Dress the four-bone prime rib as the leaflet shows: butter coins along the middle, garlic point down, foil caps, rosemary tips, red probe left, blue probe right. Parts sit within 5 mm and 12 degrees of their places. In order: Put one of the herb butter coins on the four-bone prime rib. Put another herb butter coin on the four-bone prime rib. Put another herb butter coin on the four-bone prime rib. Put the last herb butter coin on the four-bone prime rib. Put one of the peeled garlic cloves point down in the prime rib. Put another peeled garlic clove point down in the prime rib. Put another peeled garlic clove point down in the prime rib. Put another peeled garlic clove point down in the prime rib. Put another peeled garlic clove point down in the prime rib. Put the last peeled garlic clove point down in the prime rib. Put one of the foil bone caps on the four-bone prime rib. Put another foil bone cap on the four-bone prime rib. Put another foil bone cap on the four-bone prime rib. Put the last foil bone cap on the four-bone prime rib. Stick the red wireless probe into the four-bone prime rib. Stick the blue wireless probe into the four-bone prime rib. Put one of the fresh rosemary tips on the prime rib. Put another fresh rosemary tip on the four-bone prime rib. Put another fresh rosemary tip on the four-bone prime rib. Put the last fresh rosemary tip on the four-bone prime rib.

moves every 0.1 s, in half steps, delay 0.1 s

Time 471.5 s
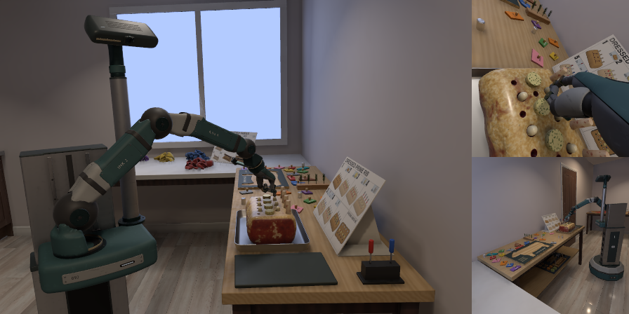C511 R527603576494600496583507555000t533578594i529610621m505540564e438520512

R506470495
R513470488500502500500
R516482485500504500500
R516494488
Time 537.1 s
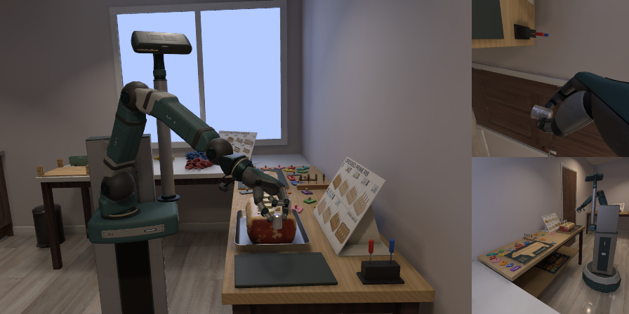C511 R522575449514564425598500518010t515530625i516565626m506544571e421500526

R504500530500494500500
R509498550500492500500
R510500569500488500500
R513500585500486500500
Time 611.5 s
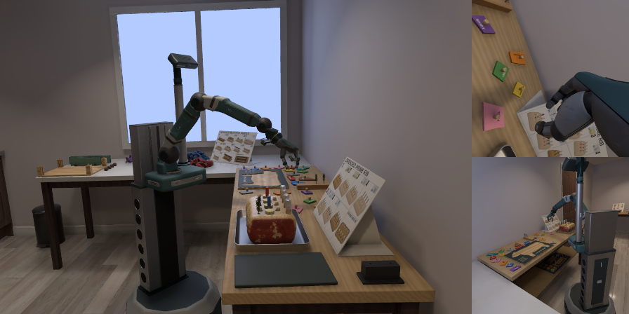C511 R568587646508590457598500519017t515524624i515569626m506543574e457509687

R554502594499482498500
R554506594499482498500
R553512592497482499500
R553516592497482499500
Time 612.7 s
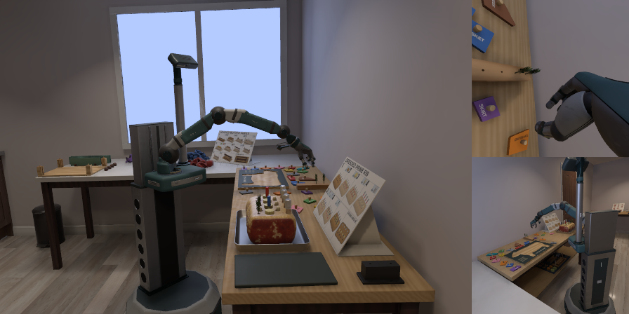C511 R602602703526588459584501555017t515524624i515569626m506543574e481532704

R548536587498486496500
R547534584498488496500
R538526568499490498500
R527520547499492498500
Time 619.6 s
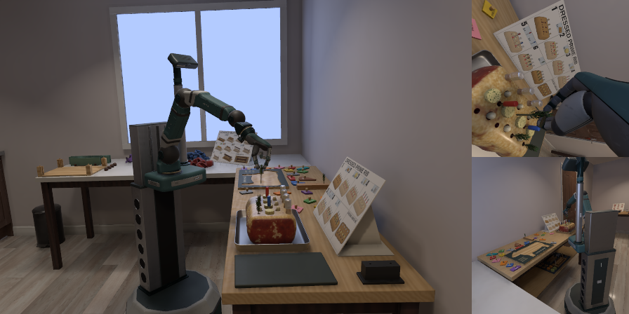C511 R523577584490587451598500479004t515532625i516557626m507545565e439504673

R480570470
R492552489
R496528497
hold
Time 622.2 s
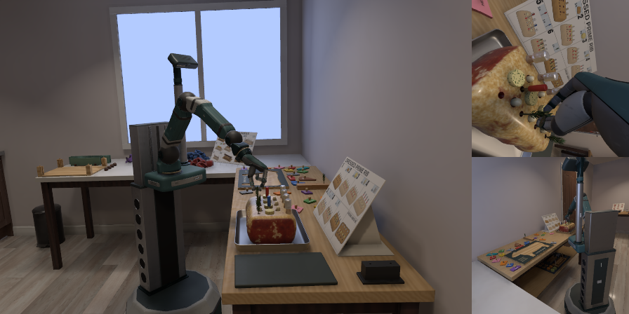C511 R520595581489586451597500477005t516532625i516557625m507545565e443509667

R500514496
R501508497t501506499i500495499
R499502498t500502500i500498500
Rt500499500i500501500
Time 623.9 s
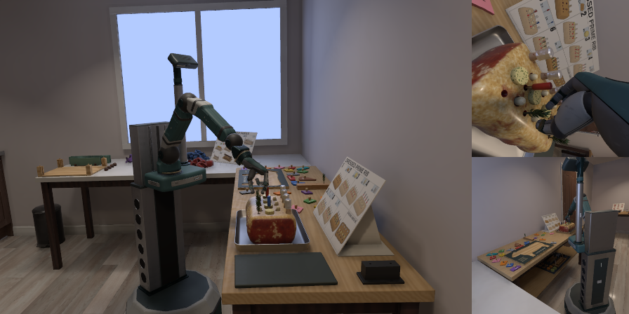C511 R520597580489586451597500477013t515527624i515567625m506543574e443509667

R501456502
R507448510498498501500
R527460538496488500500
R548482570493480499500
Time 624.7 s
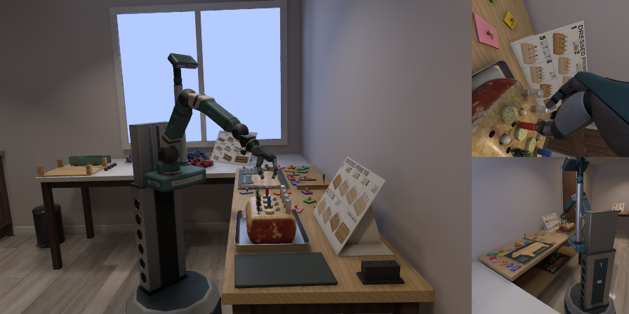C511 R536587602501582442600498499017t515525624i515569625m506543574e443504677

R564506591492476497500
R563508589492476497500
R563510589492476497500
R563510589492476497500
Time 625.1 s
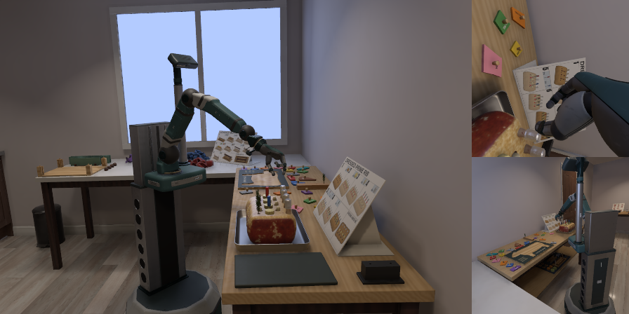C511 R549588620513578438599497517017t515525624i515569625m506543574e447504683

R563512589492476497500
R563512589492476497500
R563510589491476496500
R561510590491476496500
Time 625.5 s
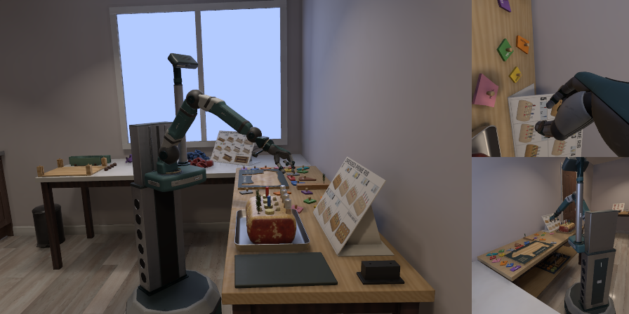C511 R563591638525573437594497534017t515525624i515569625m506543574e452506687

R560512588491478496500
R560512588493478495500
R563512589493478495500
R561512590493478495500
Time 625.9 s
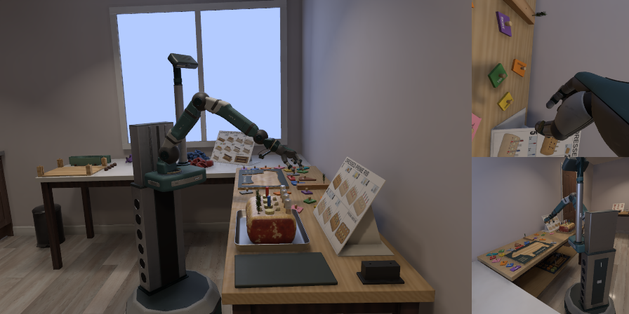C511 R576593657538568437587498549017t515525624i515569625m506543574e459510691

R560510588493480495500
R560510588493480495500
R560512588492480493500
R560512588492480493500
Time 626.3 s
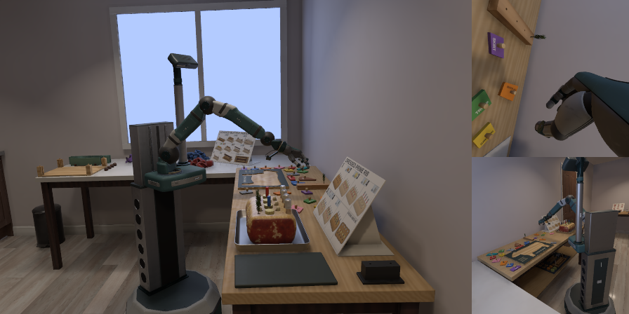C511 R590595675549563440579498562017t515525624i515569625m506543574e467516696

R562512587492482493500
R560512588492482493500
R560512588492482493500
R560510588492484493500
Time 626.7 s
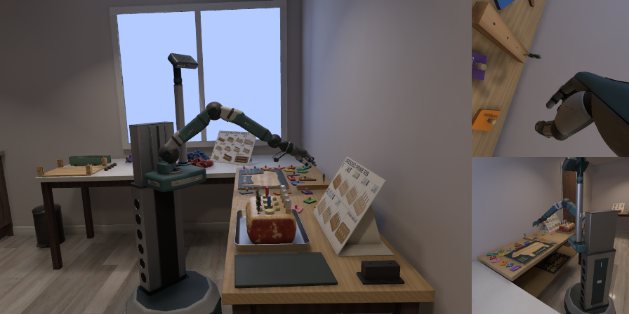C511 R603598693560557443569499572017t515525624i515569625m506543574e475524702

R560510588494484492500
R560512588494484492500
R559512586492484493500
R557512583494486492500
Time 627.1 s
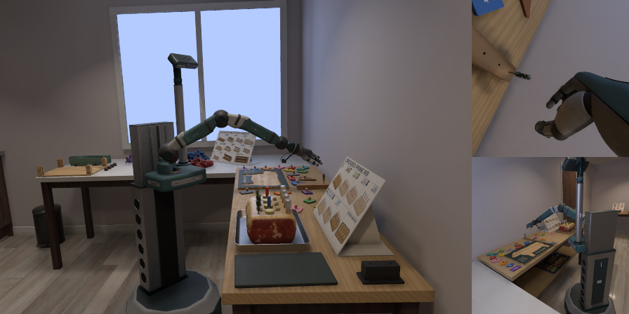C511 R617600712569551448560500580017t515525624i515569625m506543574e483537709

R547508568494488494500
R531506549497492495500
R514500527498496496500
hold
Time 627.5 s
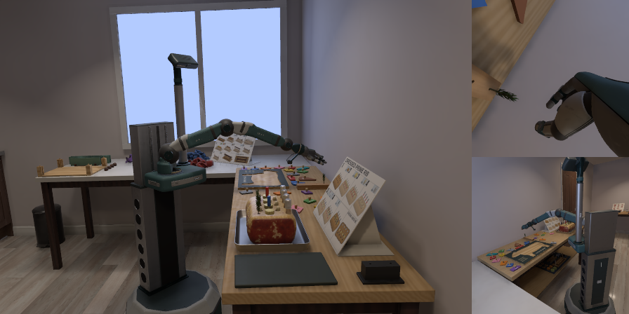C511 R624601722573547451556500583017t515525624i515569625m506543574e488547713

hold
R500500500
R500502500
R502514499
R502528499
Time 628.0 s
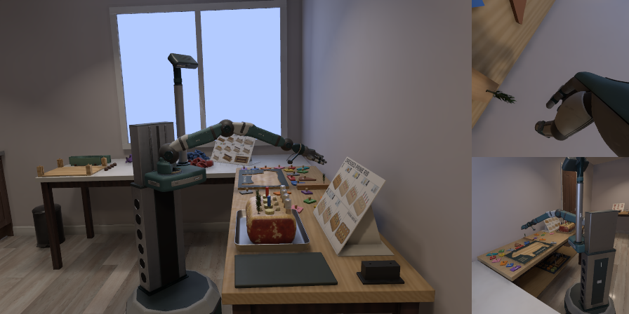C511 R624602723573547451555500583017t515525624i515569625m506543574e488547713

R502546499
R500558500
R500562500
R500560500
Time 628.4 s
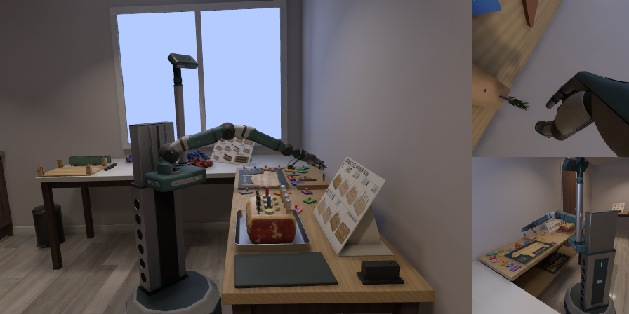C511 R625612723573547451555500583017t515525624i515569625m506543574e490554713

R500542500
R500522500
hold
hold
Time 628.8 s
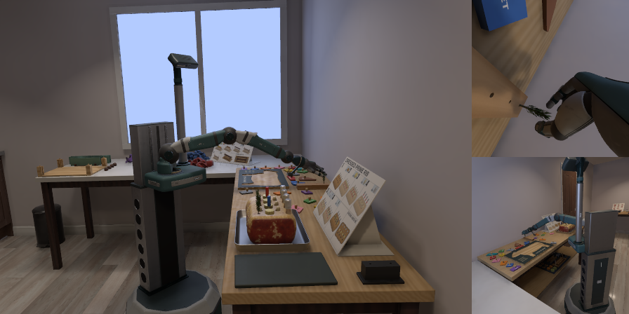C511 R625620722573547451555500583017t515525624i515569625m506543574e491558713

Rt500506500i500495500
hold
Ri500495500
Rt500504500i500495500
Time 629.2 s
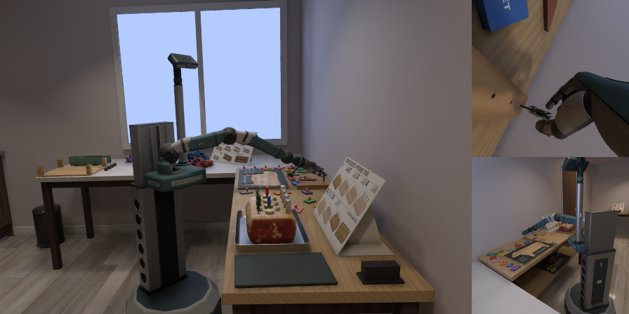C511 R625620723573547451555500583011t515529624i515566625m506543574e491557714

Rt500504500i500495500
Rt500504500i501495500
Rt500504500i501495500
Rt500500499i500498500
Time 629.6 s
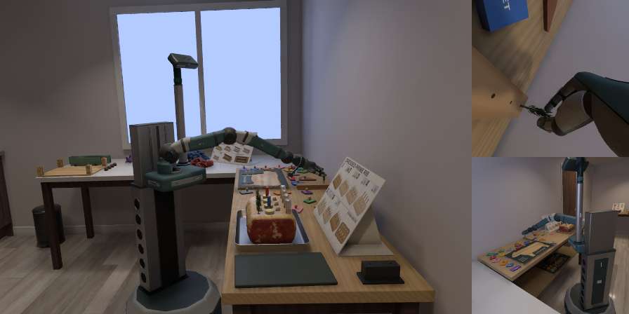C511 R625620723573547451555500583005t515533625i516561626m506543574e491557714

Rt500504499i500496499m500500499
Rt501506498i501493498m500500497
hold
Rt500507498i501493498m500500497
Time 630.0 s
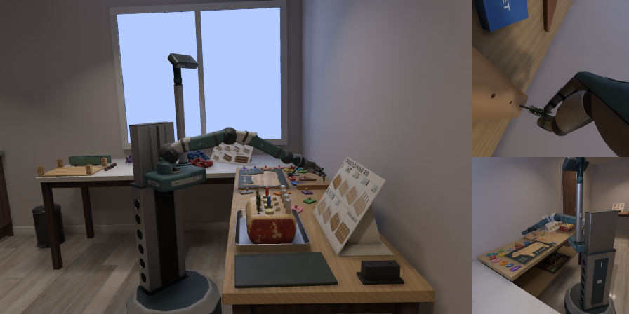C511 R625620723573547451555500583003t516534624i516559626m506543573e491557714

Rm500500497
Rm500500497
Rm500500497
hold
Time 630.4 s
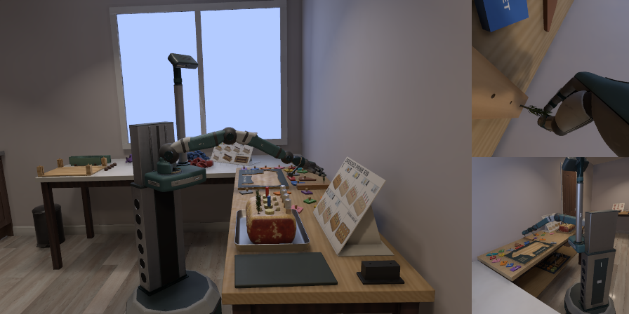C511 R625620723573547451555500583003t515534624i516559626m506544569e491557714

R500488500m500500497
R499476498
R495460496
R489452488500502500500m500501498
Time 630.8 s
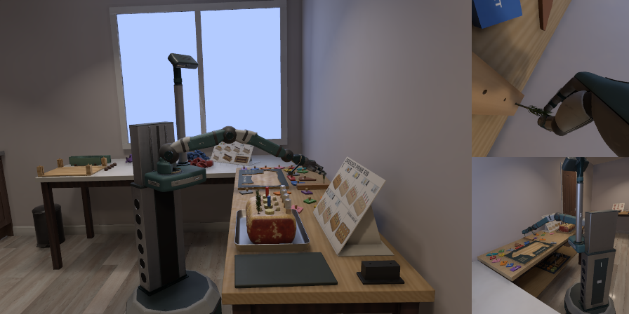C511 R625615722573547451556500583003t515534624i516559626m506544566e490554713

R472450468500504500500
R456454446500506500500
R444452432500508500500
R440452425501510502500
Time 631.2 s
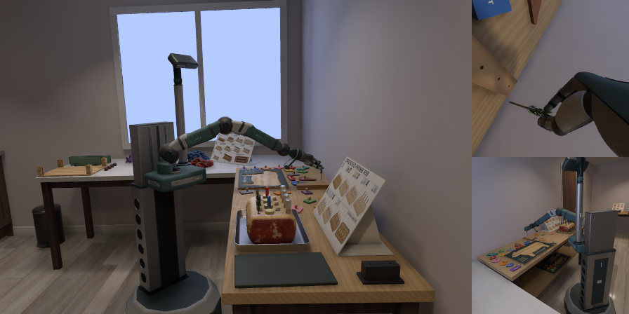C511 R616605712572546448559500581003t515534624i516559626m506545565e484538709

R438450422501512502500
R436452418500512500500
R435452419500512500500
R436452418501512502500
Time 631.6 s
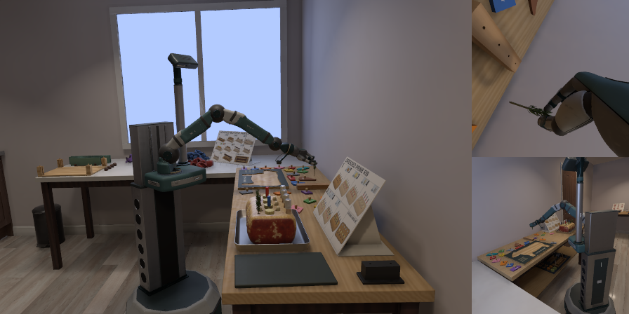C511 R602594696567546442565499576003t515534624i516559626m506545565e473522704

R436456418499512503500
R435460416498514501500
R434468413500514500500
R433474411500516500500
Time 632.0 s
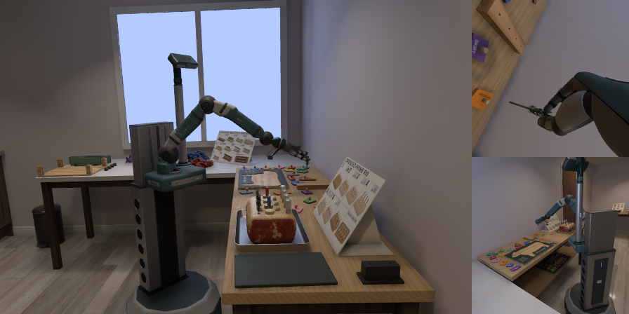C511 R588586679562546436572500569003t515534624i516559626m506545565e462511699

R430484410501516502500
R430492410501516502500
R429496409500518500500
R429500409500518500500
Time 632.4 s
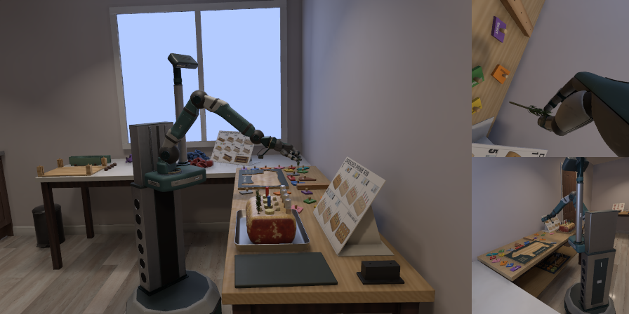C511 R573583661554547430580499560003t515534624i516559626m506545565e452505694

R430500410498518501500
R430500410498518501500
R430500410500520500500
R430500410501520502500
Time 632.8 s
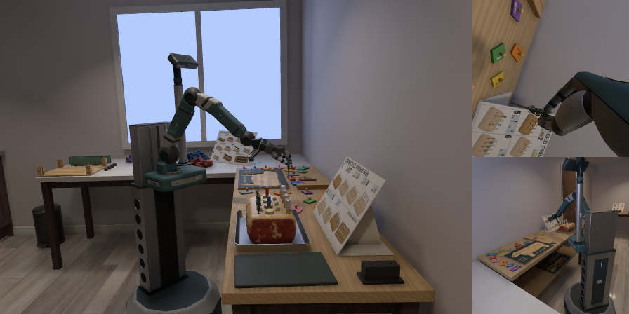C511 R558584643544547423587499549003t515534624i516559626m506545565e445502691

R430500410501520502500
R428500411500520500500
R427500409500520500500
R429498409498520501500
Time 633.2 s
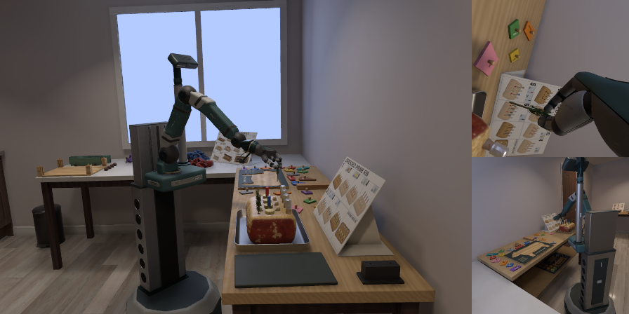C511 R543584624532547418593500536003t515534624i516559626m506545565e439500687

R430500410498520501500
R428502411500522500500
R428508411500522500500
R433516416500520500500
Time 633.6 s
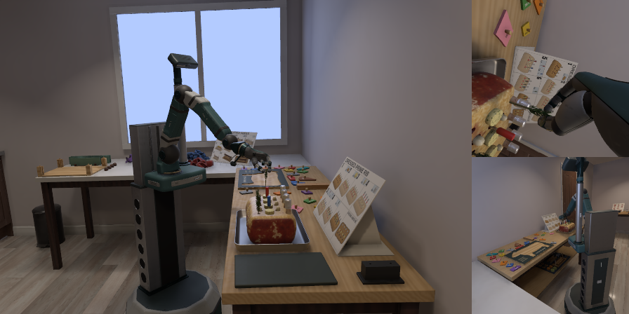C511 R528584606519547414598500522003t515534624i516559626m506545565e436499683

R452528439500514500500t501506499
R472532465500508500500
R484522483
hold
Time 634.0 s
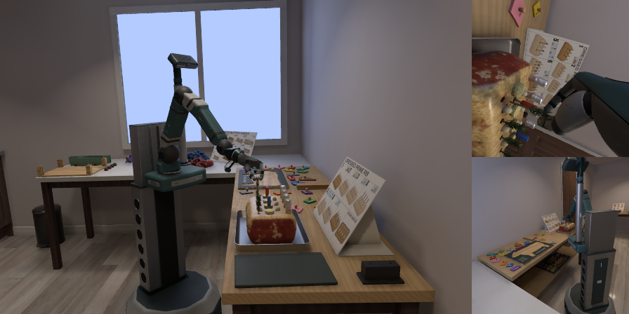C511 R521590597513547413599500514003t516534624i516559626m506545565e437501679

hold
hold
R500500500500500500500
R499504503
R500508504
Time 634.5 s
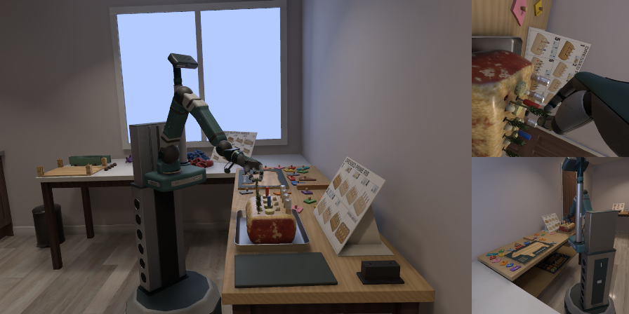C511 R520590597513547413599500514003t516534624i516559626m506545565e437501679

R500508504
R499508503
R499510503
R501512502
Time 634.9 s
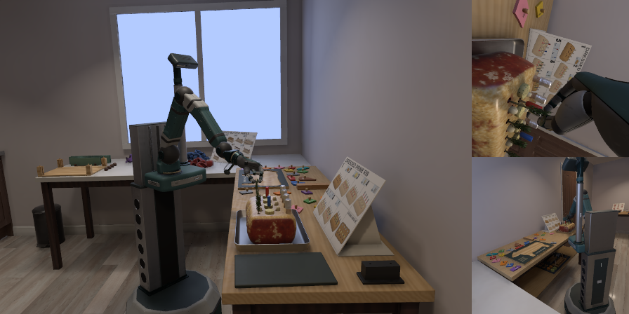C511 R520592598513547413599500515003t516534624i516559626m506545565e438502678

R502512499
R500510500
R500508500
hold
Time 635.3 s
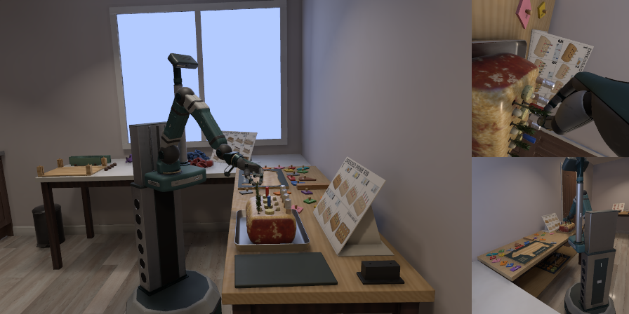C511 R520594598513547413599500515003t516534624i516559626m506545565e439502677

hold
hold
R499510498
R500522496
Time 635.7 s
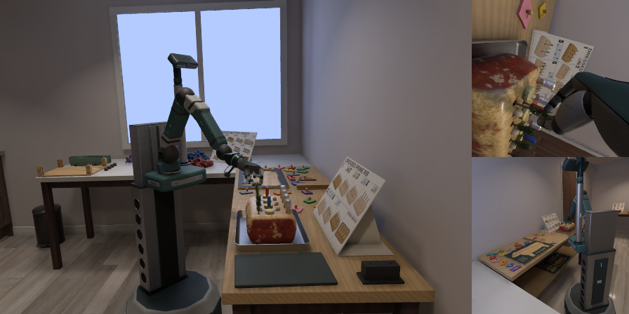C511 R520595598513547413599500515003t516534624i516559626m506545565e440503677

R502522495
R500514496t501505499i501495499
Rt500502500i500498500
Rt500499500i500501500
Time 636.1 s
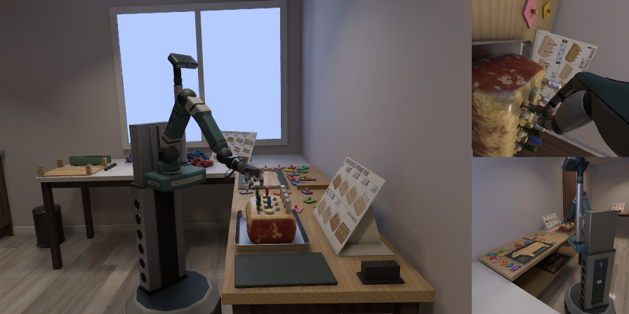C511 R520599597513547413599500514004t516534625i516560626m506545565e441504675

Rt500497500i500503500
Rt500495499i500505499
Rt499493499i499507499m500500502
Rt499496500i499505500m500497505
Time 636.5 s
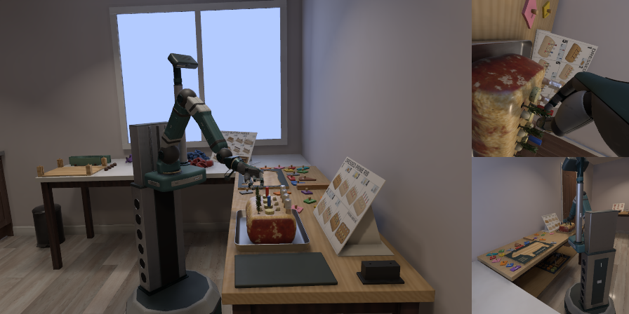C511 R520599597513547413599500514010t516529624i516564625m506545565e441504675

Rm500498505
Rm500500503
Ri500499500m500500502
Rm500500502
Rm500500502
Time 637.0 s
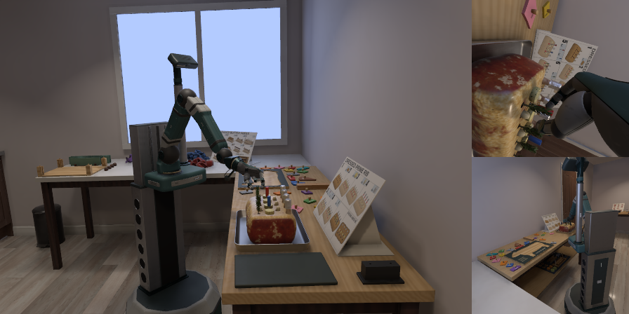C511 R520599597513547413599500514013t515527625i515567626m507543571e441504675

Rm500500502
R500498500m500500502
R500490500m500500502
R500478500t500495500i500505500
R499462498t500483500i500517500m500501502
R498446496t500483500
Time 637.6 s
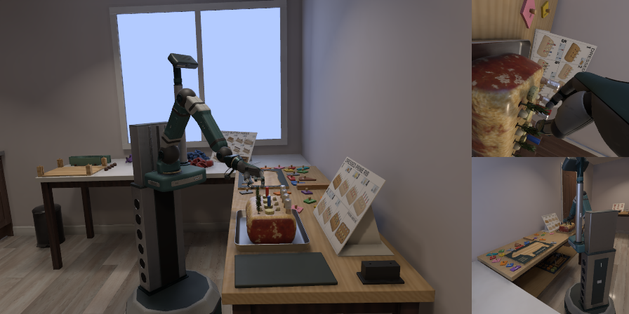C511 R520595597513547413599500514016t515525625i515569626m507543573e439503677

R491430491500502500500
R484418483500504500500
R481414481500506500500
R480414479
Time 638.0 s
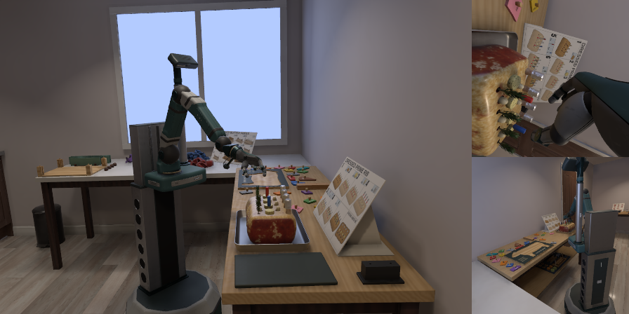C511 R518580594511547412599500512039t515510625i515583626m507543574e431498683

R479414477500506500500
R478418475500506500500
R479438477500506500500
R483462480500504500500
